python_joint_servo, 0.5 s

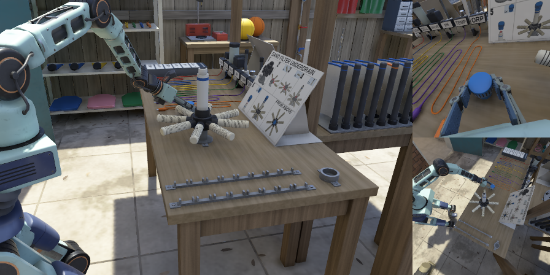R joints -30 69 0 72 70 -27 133, 774 289 42, 81 -3 -59, -4 -100 -1, 53. Torso joints 344. Base. Camera -93 -804 534, 61 68 -42, 75 -66 2
arm.servo_j([-0.520, 1.203, 0.001, 1.253, 1.214, -0.476, 2.325])
arm.gripper.move(0.053)
torso.move(0.344)
base.move(0.000, 0.000, 0.000)

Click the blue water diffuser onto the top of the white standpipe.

arm.servo_j([-0.526, 0.978, -0.021, 1.410, 1.383, -0.468, 2.151])
arm.gripper.move(0.043)
